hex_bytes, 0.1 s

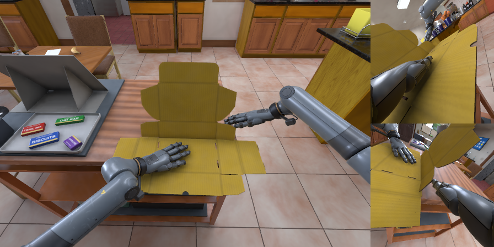R 266 539 475, -14 98 -16, -88 -5 48, 28, tips 59 103 74, 33 143 97, 6 153 101, -22 145 97. L -59 594 341, 31 93 21, -71 37 -60, 28, tips 58 -103 74, 33 -143 97, 6 -153 101, -22 -144 97. Base. Head 0 45. Camera 1399, 0 71 71, 100 0 0

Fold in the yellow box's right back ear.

800800800800800800B3E800800800800800800800800800800800800800800800800800800DC1800800800800800800800800800800800800800800800800800
